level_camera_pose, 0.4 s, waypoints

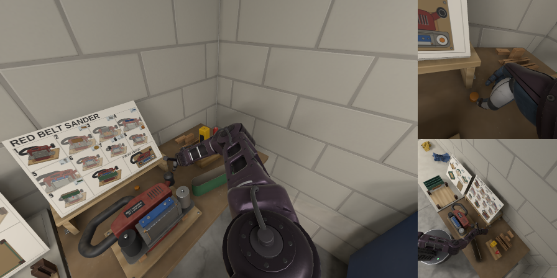R -181 604 567, -42 91 -3, -5 0 100, 20, tips 12 16 104, 13 62 105, 5 36 63, -8 34 55, -17 33 50. Base. Head -58 37. Camera 658, 0 60 80, 100 0 0
R455651392458591497495500600020t500500500i500500500m500500500r500500500l500500500 B500500500 E500500

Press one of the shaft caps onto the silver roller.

R454652392458591498495500600020l499499500
